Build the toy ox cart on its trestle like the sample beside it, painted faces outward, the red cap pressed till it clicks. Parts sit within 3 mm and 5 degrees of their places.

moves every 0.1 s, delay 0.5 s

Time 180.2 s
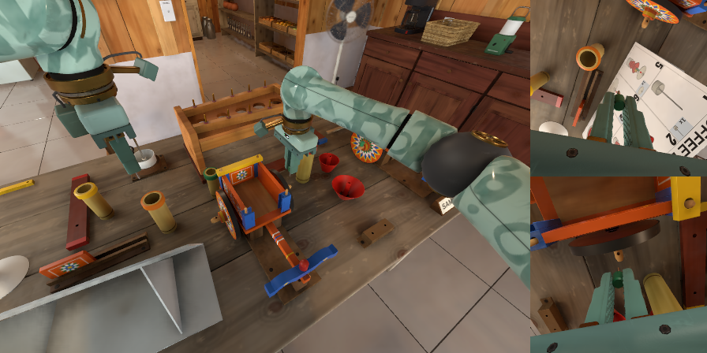C545 R519603360499600500451500587013e569552309 L445568324499600499563500422012e384522283 E500545

L528534509500505499500
L524534508501504500500
L514530505501503500500
L505525501
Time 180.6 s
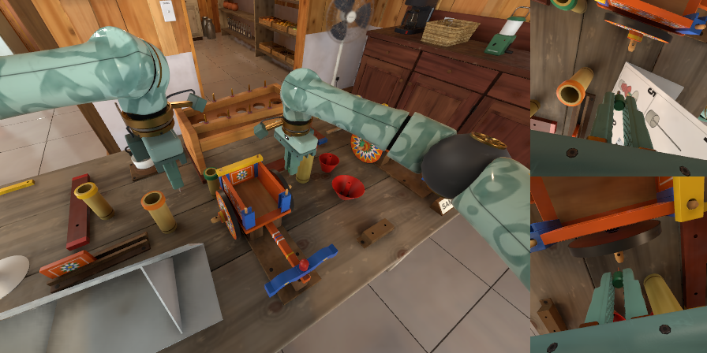C544 R519603360500600500451500587013e570552309 L459583329499600500555500416012e394529294 E500545

L500514500
hold
hold
hold
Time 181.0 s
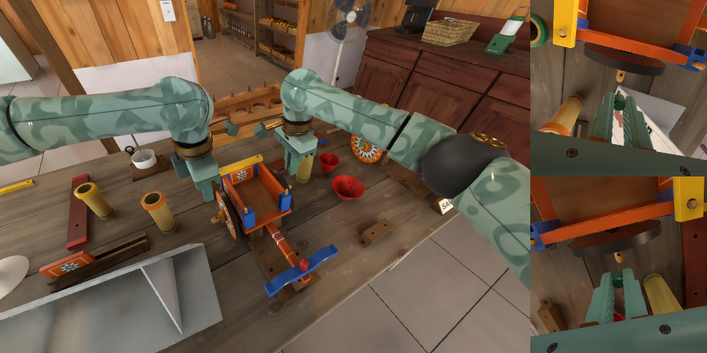C545 R519603360500600500451500587013e569552309 L470598333499600499549500413012e404539301 E500545

R498508499500500499500 L500508499
R497516499 L500515498
R496517499500499499500 L500516499499499499500
R497514500 L500514499
R499511499 L500510499
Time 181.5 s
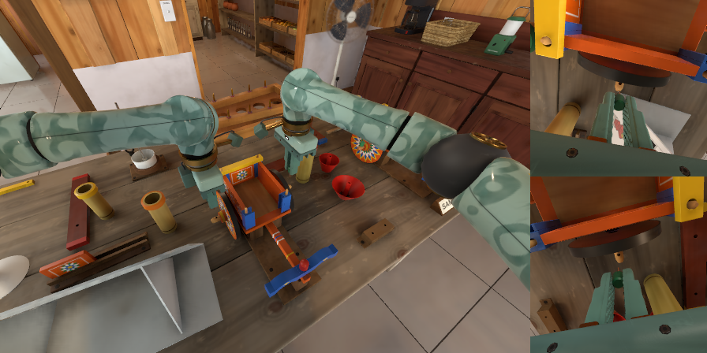C544 R519603360499600500451500587013e570552309 L470603333500600500549500413012e405544302 E500545

R500508499 L500507499
R500506499 L500505499
R500505499 L500505499
R500503500
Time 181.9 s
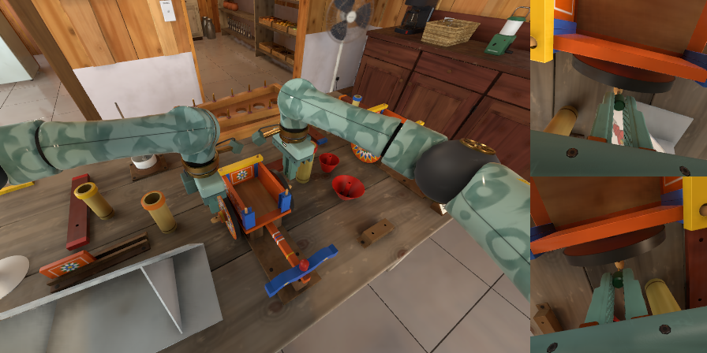C545 R518609360501600500451501587013e568555309 L470609333500600499549499413012e405547302 E500545

hold
hold
R500502500500500500512 L500503500499500500512
hold
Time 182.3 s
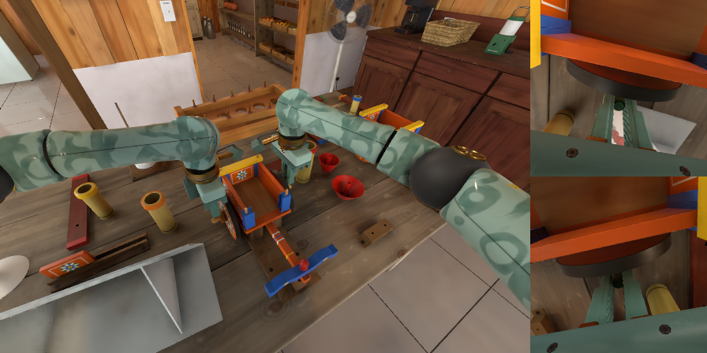C544 R517613360501600500450501587013e567557308 L470612333501600499549499413012e405549302 E500545

L500502500
hold
R499493499 L500493499
R498483499 L501483500
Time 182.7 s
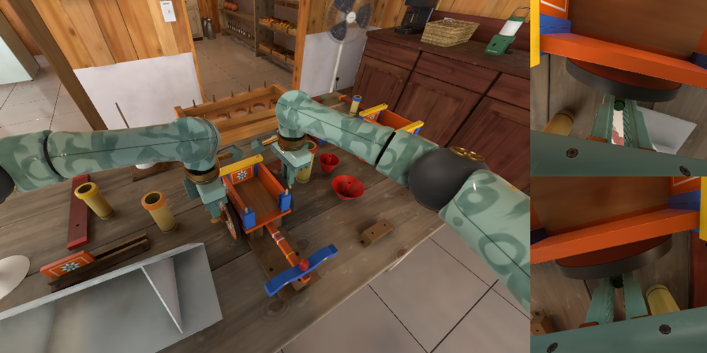C544 R517613360501600500450501587013e567558309 L470612333501600499549499413012e405550302 E500545

R499482498500500500476 L502481501500500500476
R500490498 L501489500
hold
hold
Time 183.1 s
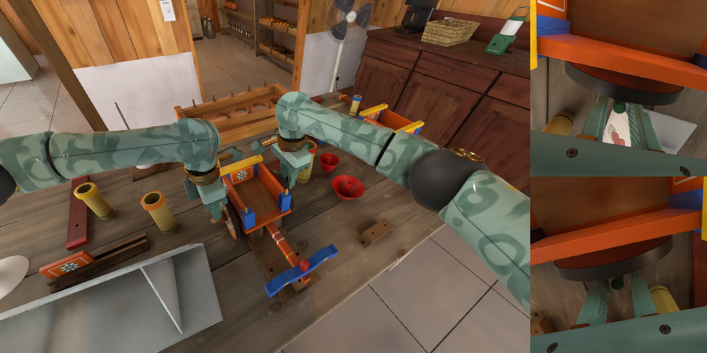C544 R517614360501600500450501587025e567558308 L470613333501600498549498413024e405550302 E500545

R500502500 L500502499
R500505499 L500505499
R500506499 L500507499
R500506500 L500507500
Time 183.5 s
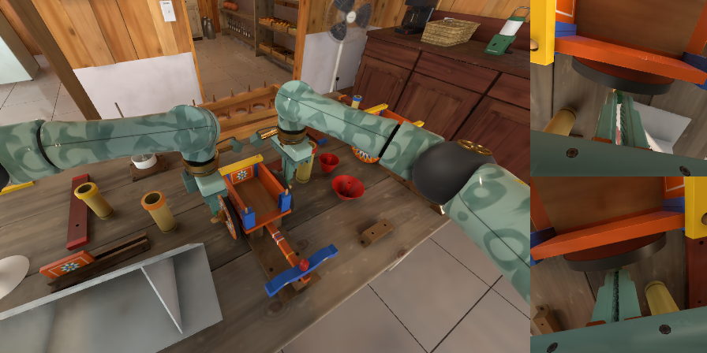C544 R517608360501600500450500587000e567555309 L471607334501600498549498413000e405546302 E500545

R500508500 L500507500
R500510500 L500510500
R500512500 L500512500
R500513500 L500513500
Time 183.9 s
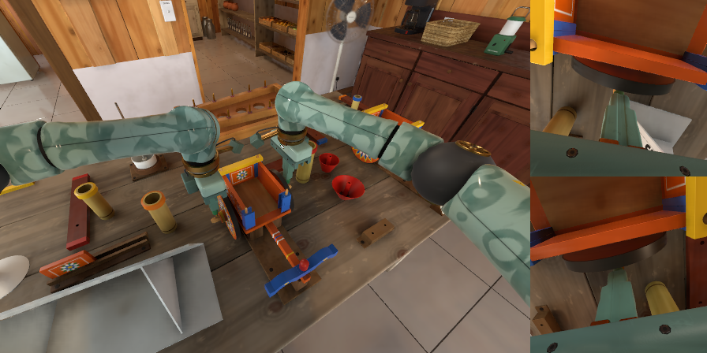C544 R517610360501600500451501587000e567556309 L471609333501600498549498413000e405547302 E500545

R501514500 L500515500
R501515500 L500515500
R501515500 L500514500
R501515500 L500514500
